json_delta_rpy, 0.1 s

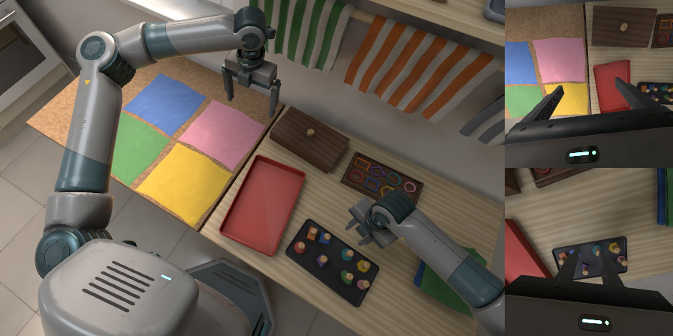R 464 -328 896, 0 0 -100, -49 -87 0, 46. L 633 117 1095, 0 0 -100, 0 -100 0, 128. Base. Camera 151 -128 1779, 39 19 -90, 44 -90 -1

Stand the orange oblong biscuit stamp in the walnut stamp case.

{"right": {"position": {"x": -1.0, "y": 5.1, "z": -2.1}, "rotation": {"roll": 0.0, "pitch": 0.0, "yaw": -3.7}}}
